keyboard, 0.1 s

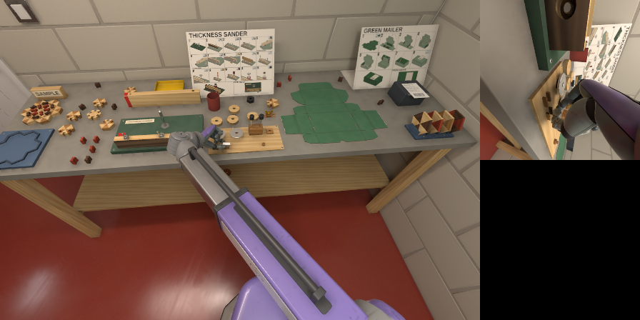R -69 695 610, 77 64 6, -9 1 100, 0, tips 15 37 121, 16 64 122, 7 31 73, -8 28 67, -17 31 57. Base. Camera 729, 0 80 60, 100 0 0

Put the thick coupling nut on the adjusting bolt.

> a4 r7 s1 k1 q2 l1
